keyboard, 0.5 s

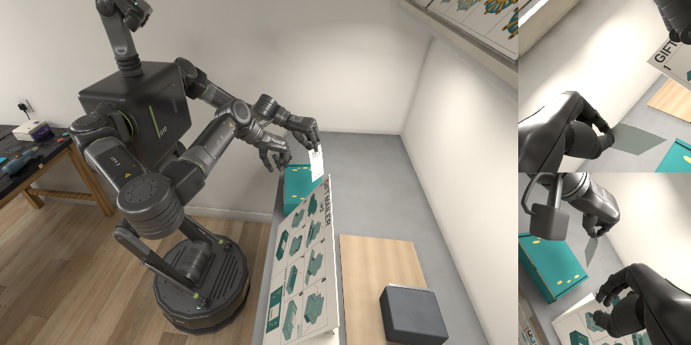R 27 514 643, 7 99 -10, 95 -3 32, 12, tips 15 33 124, 23 60 125, 6 60 125, -10 40 66, -22 39 60. L 167 538 768, 49 86 -16, -74 50 45, 0, tips 16 -41 124, 17 -51 125, 6 -45 63, -10 -43 56, -22 -41 51. Base. Camera 1606, -3 64 77, 100 4 0

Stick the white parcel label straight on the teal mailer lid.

R> d29 f30 w15 i1 q7 j1 x1 L> a18 f15 w11 q18 l10 thumb 0 1 0 index -1 -1 0
